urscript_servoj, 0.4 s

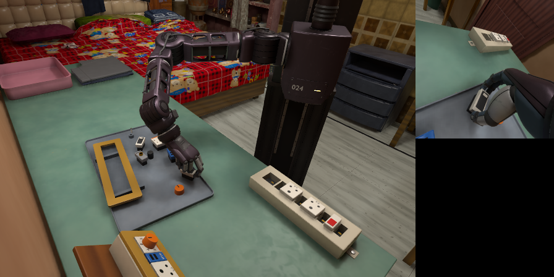R joints 90 74 -111 93 128 -55 -77, 429 -305 37, 0 0 -100, 21 98 0, 41, tips 13 13 104, 20 66 105, 5 67 105, -9 34 54, -18 33 49. Torso joints 586. Base. Camera 976 -115 568, -79 -20 -58, -27 96 4
servoj([1.5776, 1.2947, -1.9351, 1.6186, 2.2303, -0.9672, -1.3523])
rq_move(125)
set_thumb([0.013, 0.013, 0.104])
set_index([0.020, 0.066, 0.105])
set_middle([0.005, 0.067, 0.105])
set_ring([-0.009, 0.034, 0.054])
set_little([-0.018, 0.033, 0.049])
set_torso([0.586])
set_base([0.000, 0.000, 0.0000])

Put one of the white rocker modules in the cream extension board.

servoj([1.6010, 1.3060, -1.9227, 1.6326, 2.2194, -0.9940, -1.3258])
rq_move(174)
set_thumb([0.014, 0.030, 0.101])
set_index([0.019, 0.056, 0.104])
set_middle([0.005, 0.058, 0.103])
set_ring([-0.009, 0.034, 0.051])
set_little([-0.017, 0.033, 0.047])
set_base([0.000, 0.000, -0.0001])
